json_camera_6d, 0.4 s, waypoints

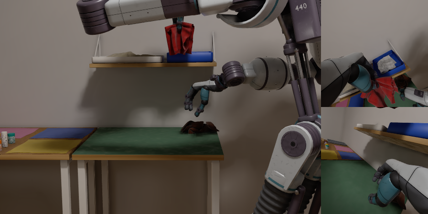R 144 11 2058, -36 90 24, -53 -41 74, 44, tips 21 26 153, 30 90 154, 6 91 154. L 80 -349 1991, 2 95 31, 4 31 -95, 0, tips 20 -44 154, 30 -64 155, 6 -63 155. Base. Camera 1202, -1 -99 -14
{"right": {"position": [0.144, 0.011, 2.058], "rotation": [-0.768, -0.142, -0.624, -0.526, -0.414, 0.743], "gripper": 0.044, "thumb": [0.021, 0.026, 0.153], "index": [0.030, 0.090, 0.154], "middle": [0.006, 0.091, 0.154]}, "left": {"position": [0.080, -0.349, 1.991], "rotation": [0.999, -0.035, 0.032, 0.041, 0.306, -0.951], "gripper": 0.000, "thumb": [0.020, -0.044, 0.154], "index": [0.030, -0.064, 0.155], "middle": [0.006, -0.063, 0.155]}, "base": [0.000, 0.000, 0.000]}

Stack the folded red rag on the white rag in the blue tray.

{"right": {"position": [0.144, 0.010, 2.058], "rotation": [-0.768, -0.144, -0.624, -0.527, -0.413, 0.743], "gripper": 0.044, "thumb": [0.021, 0.027, 0.153], "index": [0.030, 0.090, 0.154], "middle": [0.006, 0.091, 0.154]}, "left": {"position": [0.120, -0.389, 2.052], "rotation": [0.998, -0.037, 0.047, 0.055, 0.279, -0.959], "gripper": 0.000, "thumb": [0.023, -0.067, 0.146], "index": [0.029, -0.052, 0.150], "middle": [0.007, -0.054, 0.151]}, "base": [0.000, 0.000, 0.000]}
